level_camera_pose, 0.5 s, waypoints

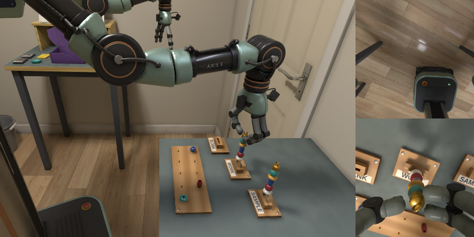R 200 379 530, 0 100 0, 46 0 -89, 17, tips 0 -18 129, 12 16 131, -12 17 131. L -53 295 1184, 0 100 0, 46 0 -89, 126, tips 0 75 145, 12 -74 147, -12 -74 147. Base. Camera 502, 2 52 85, 100 -4 0
R550595383500600500546500411017t500500500i500500500m500500500 L487574546500600500546500411126t500500500i500500500m500500500 B500500500

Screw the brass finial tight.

R550591383500600500546500411040t500488501i500512500m500512499
